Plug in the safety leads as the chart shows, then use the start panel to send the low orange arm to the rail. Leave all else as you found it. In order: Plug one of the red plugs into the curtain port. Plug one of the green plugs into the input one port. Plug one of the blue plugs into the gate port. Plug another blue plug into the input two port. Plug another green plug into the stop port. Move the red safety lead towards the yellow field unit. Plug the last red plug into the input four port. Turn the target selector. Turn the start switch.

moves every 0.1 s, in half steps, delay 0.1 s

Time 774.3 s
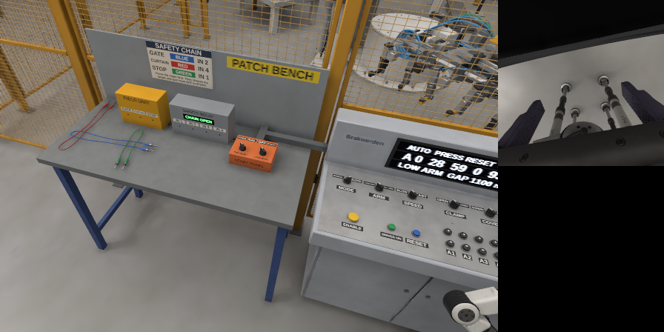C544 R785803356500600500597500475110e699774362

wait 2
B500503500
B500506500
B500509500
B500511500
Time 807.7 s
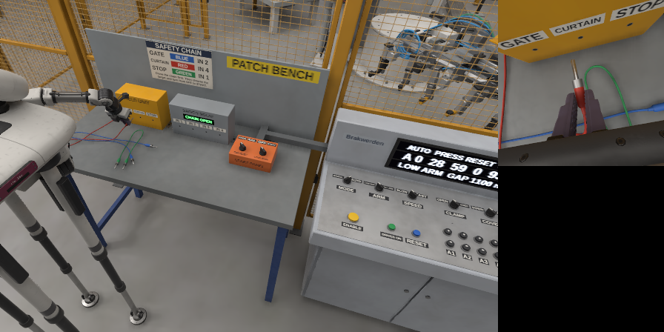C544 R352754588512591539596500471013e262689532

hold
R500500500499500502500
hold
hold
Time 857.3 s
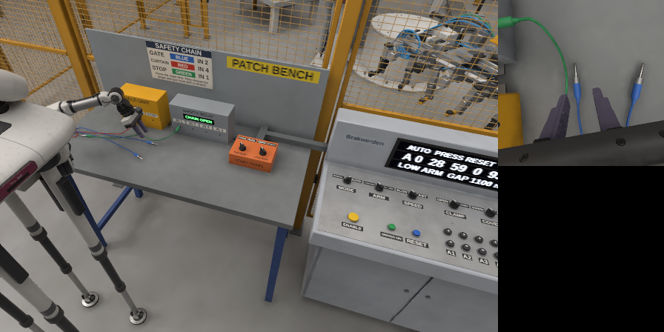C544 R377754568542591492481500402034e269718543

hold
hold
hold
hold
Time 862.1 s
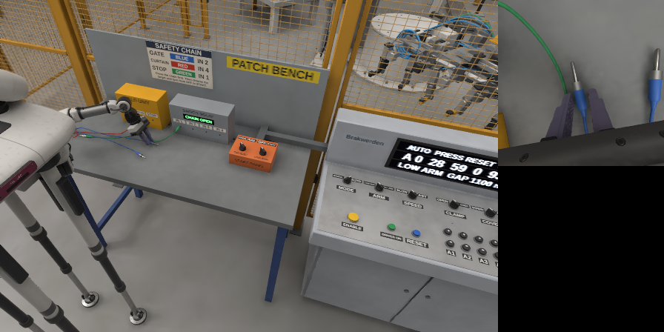C544 R381769570540591487469500405023e274726545

hold
hold
hold
hold
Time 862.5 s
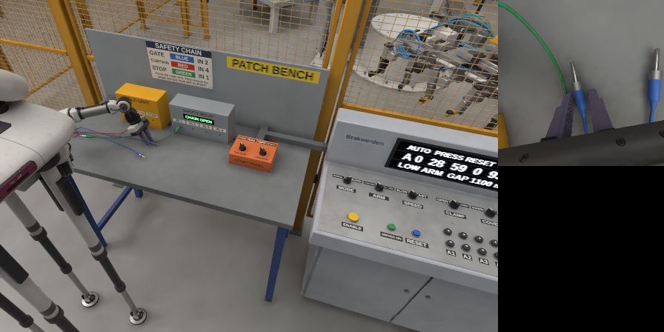C544 R381769570540591487469500405023e274726545

R500504500499500502477
hold
hold
hold
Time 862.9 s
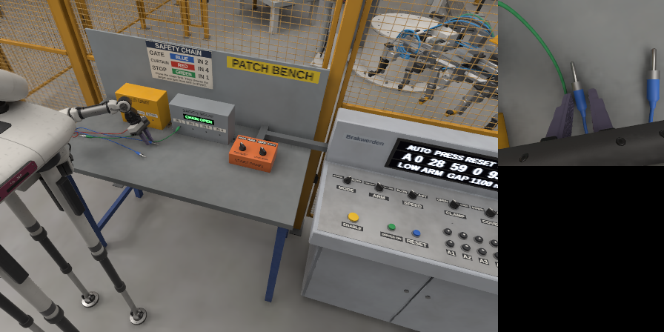C544 R381769570540591487469500405021e274726546

hold
hold
R499502497
R499484497
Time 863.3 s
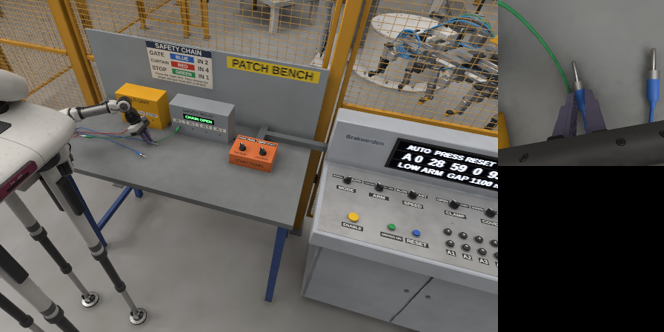C544 R381769570540591487469500405013e274726546

R499462497
R497434501500498500500
R492416504500492500500e499454502
R477418513500474500500e478446490
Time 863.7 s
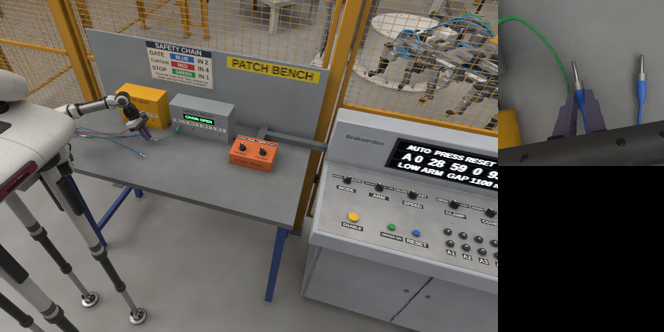C544 R381757570540591488471500404013e274721546

R461432522500456500500
R447460524500446500500
R443476526499442502500
R443492526499440502500e452474460
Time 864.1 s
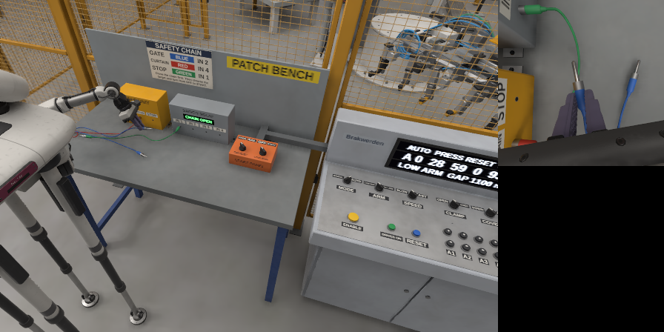C544 R371747574542591502505500400013e265713540

R443496526500440500500e453476458
R440500527500442500500e456478458
R439502526499442502500e467476463
R439502526501442503500e469476464
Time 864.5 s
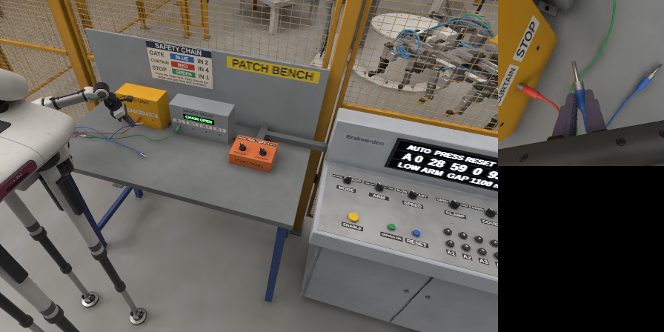C544 R359747580537591518545499411013e256708532

R439500526501440503500e474474467
R440498524502440501500e477474470
R439500526499440502500e482472473
R439502526499442502500e487472477
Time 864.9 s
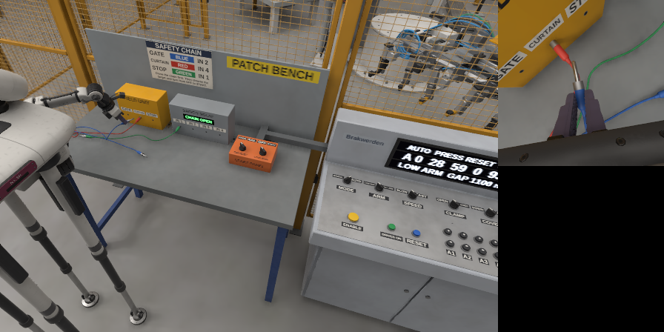C544 R347747585526591531578500437013e252703525

R441508530499442502500
R452522538502450501500
R465536544502460501500
R483540542500476500500
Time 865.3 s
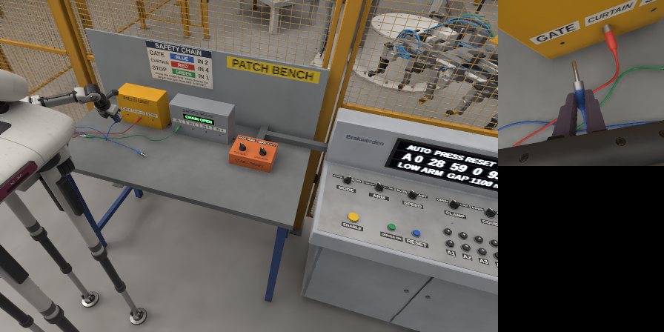C544 R337751592512592538595500468013e251701524

R498534530
R505520518
hold
hold
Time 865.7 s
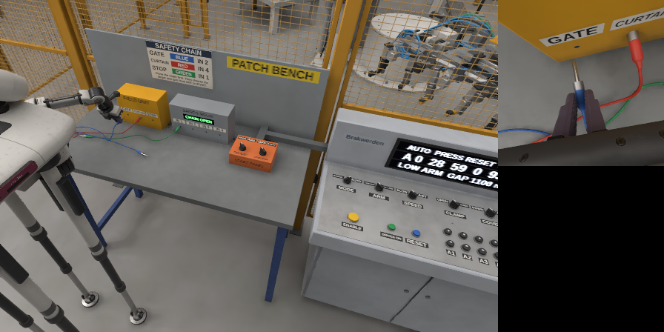C544 R337756597511592539596500472013e253704527

hold
R500500500
hold
hold
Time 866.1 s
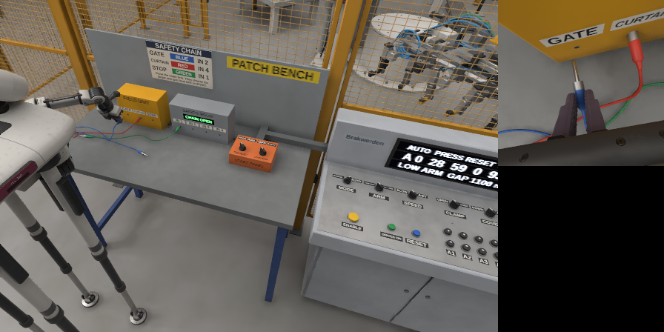C544 R337756597511592539596500472013e253704527

hold
hold
hold
hold
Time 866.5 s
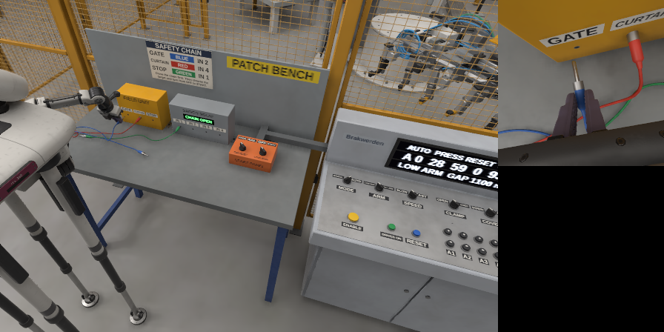C544 R337756597511592539596500472013e253704527

hold
hold
hold
hold
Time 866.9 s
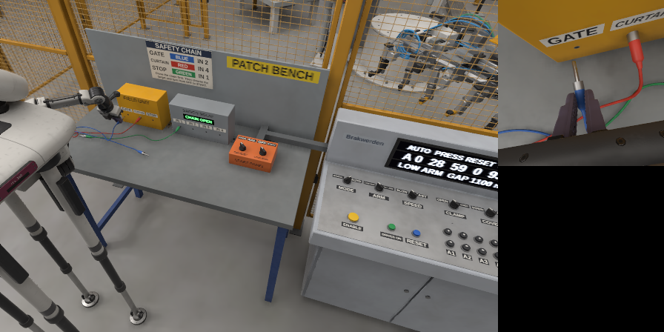C544 R337756597511592539596500472013e253704527

hold
hold
R510498507500498500500e510488510
R520498514e518492520
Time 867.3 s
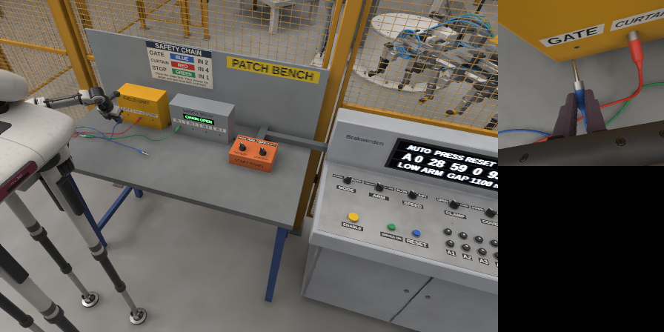C544 R337756597511592539596500473013e253703527

R519498518e520494521
R512500518
R506500519
R506500519
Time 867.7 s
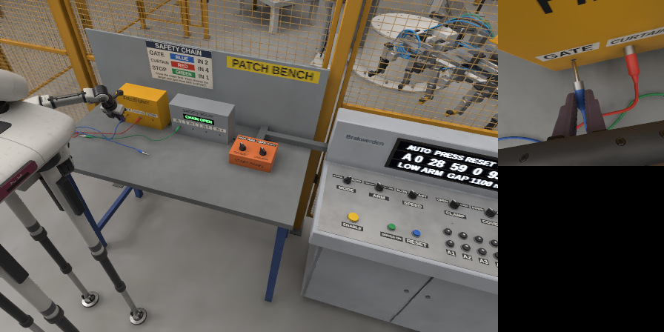C544 R340755601511592538596500473013e257703531

R505500521
R504500519
R504500519
R504500522
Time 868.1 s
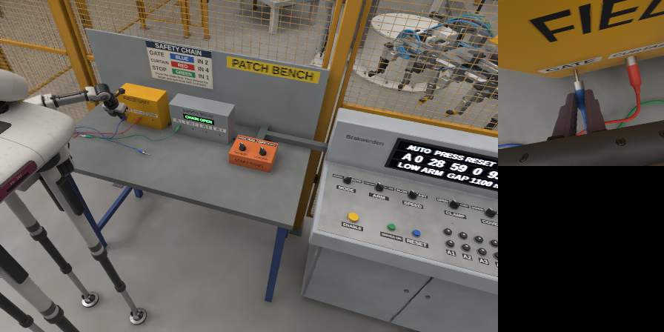C544 R341755604511592538596500473013e259703533

R505500521
R505500525
R507500529
R507500529
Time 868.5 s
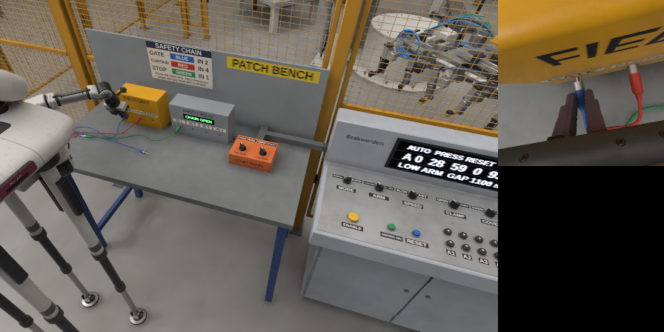C544 R342755607510592537596500472013e261704535

R504500519
hold
R500500510
R499500504
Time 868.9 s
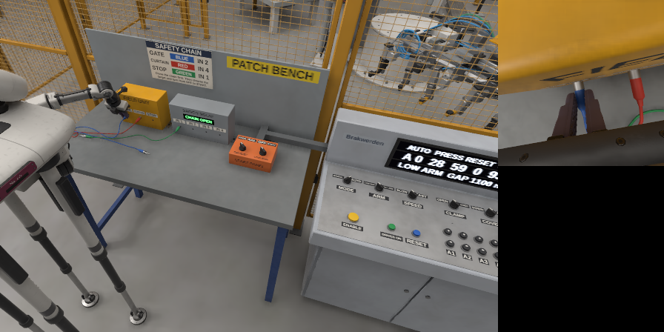C544 R342755608510593537596500472013e261704536

R497500501
R498500499e495494494
hold
hold
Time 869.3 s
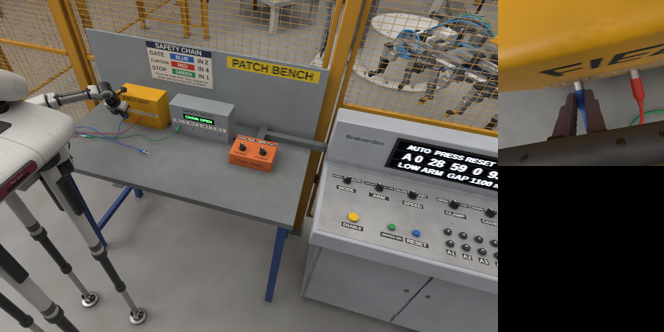C544 R342755608511592538596500472013e260703535

hold
R498500499500498500522
hold
hold
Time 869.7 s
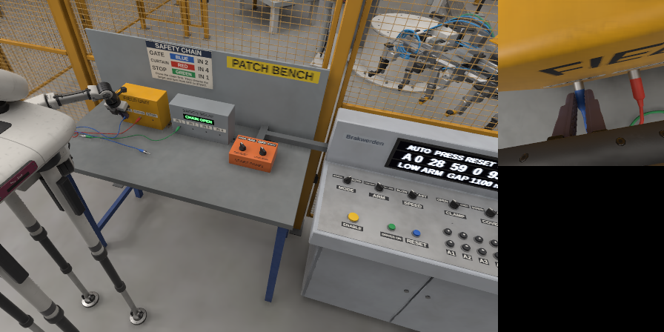C544 R342756608511592539596500473018e260703535

hold
hold
hold
hold
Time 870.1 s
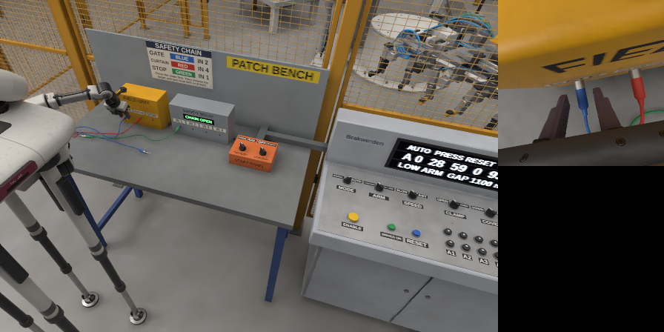C544 R342755607511592539596500473035e260703535

hold
hold
hold
hold
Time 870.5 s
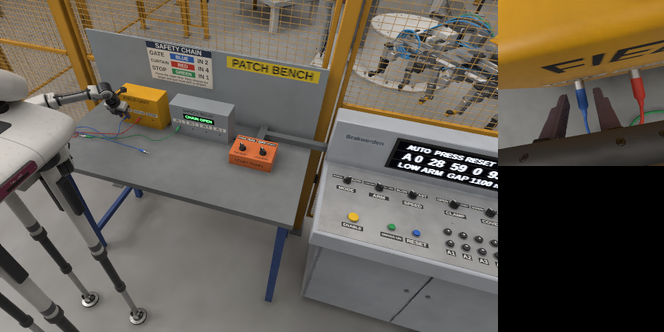C544 R342755607511592539596500473035e260703535

hold
hold
hold
hold
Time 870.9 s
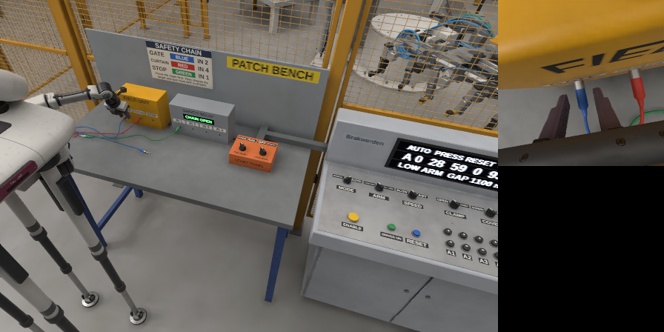C544 R342755607511592539596500473035e260703535

hold
hold
hold
hold
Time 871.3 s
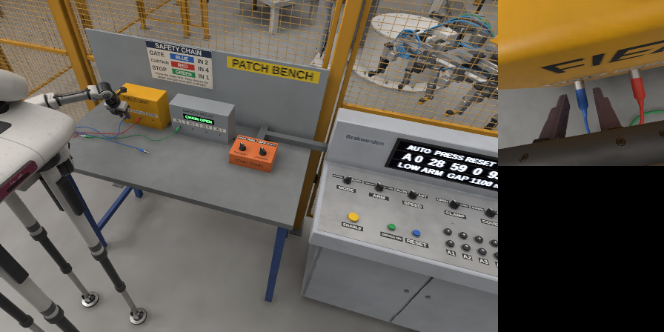C544 R342755607511592539596500473035e260703535

R499482494
R497462486500504500500
R505446467500518500500
R517444451500532500500
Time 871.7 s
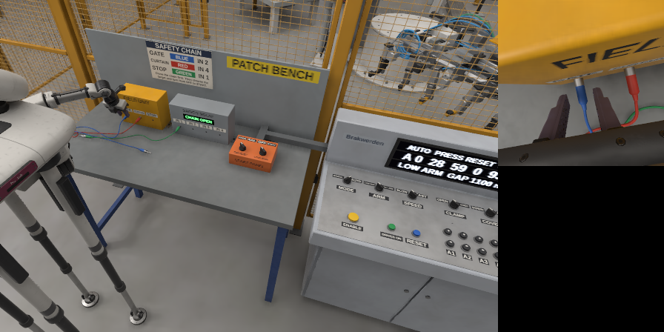C544 R342749604512592538595500469035e259701533

R531462444500548500500e484492481
R538484441500558500500
R542498442499562497500
R541502441499562497500
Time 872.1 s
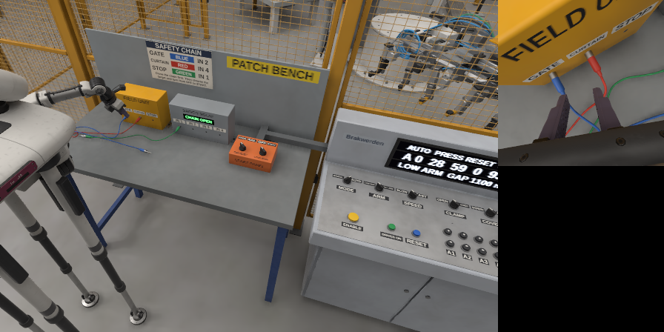C544 R349744592526591531577500436035e256702530

R541504441498562499500e496530502
R539504440500562500500e499528504
R541504441500562500500e508524510
R539504440498564499500e506528512
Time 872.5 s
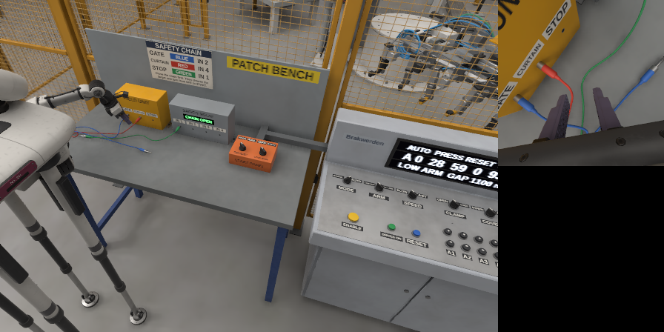C544 R357745580537591518543500410035e256708531

R539504440498564499500e515526517
R537504438499562497500e518526520
R536506440500562500500e519526522
R536506440500562500500e527524528
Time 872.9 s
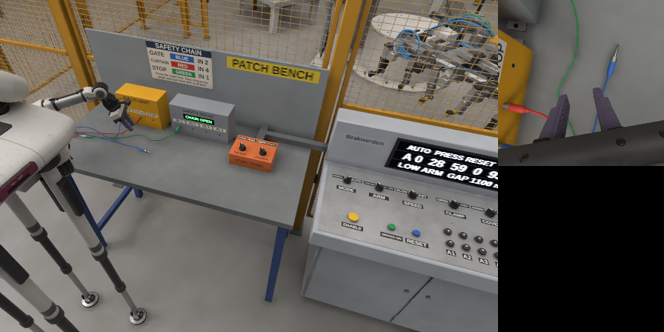C544 R365745568542591500499500400035e259713535

R534516441500560500500e528524526
R530524446498554499500
R523532460498540499500
R513540475500526500500
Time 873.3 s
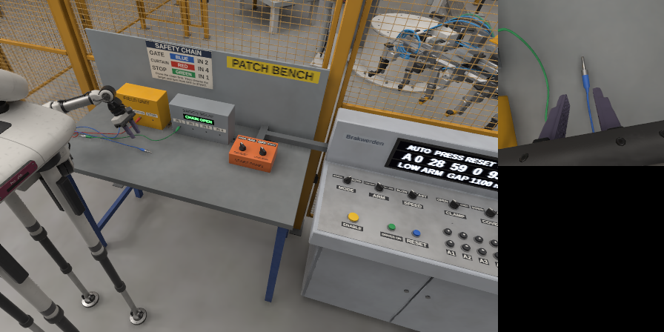C544 R371750557539591484463500407035e265719540

R506530487500512500500
R502512497
hold
R499498502500500500500
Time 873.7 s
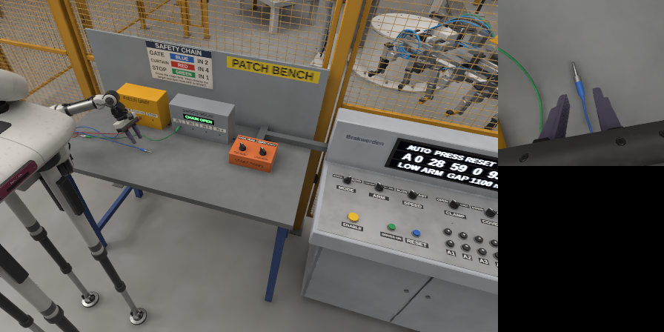C544 R372754556538591482458500409035e265721540

hold
R500500500
hold
hold
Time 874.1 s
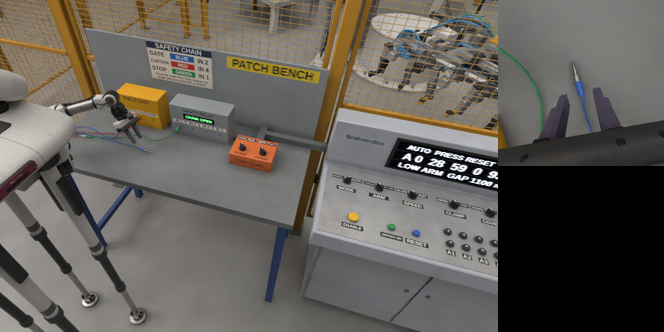C544 R372754556538591482458500409035e265721540

hold
hold
hold
hold
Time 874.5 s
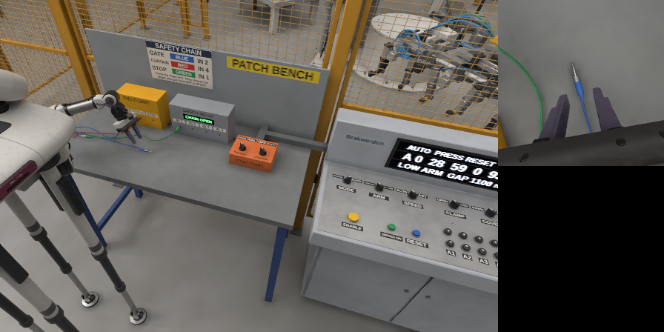C544 R372754556538591482458500409035e265721540

hold
hold
hold
hold
